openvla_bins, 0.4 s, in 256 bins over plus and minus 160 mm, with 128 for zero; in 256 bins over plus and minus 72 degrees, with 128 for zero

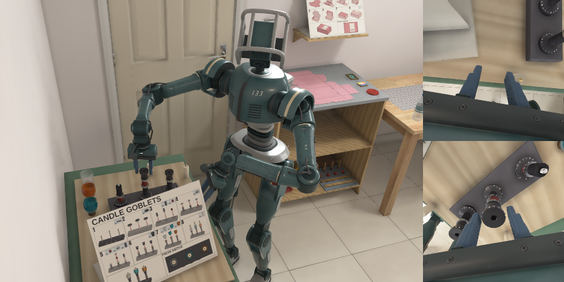R -277 121 1729, -3 82 57, -100 -5 2, 47. L -34 219 1709, -52 76 39, -21 -56 80, 42. Base. Camera 2115, 3 -83 -56

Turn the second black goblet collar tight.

128 128 128 131 63 82 108 128 128 128 128 128 128 96 128 128 128
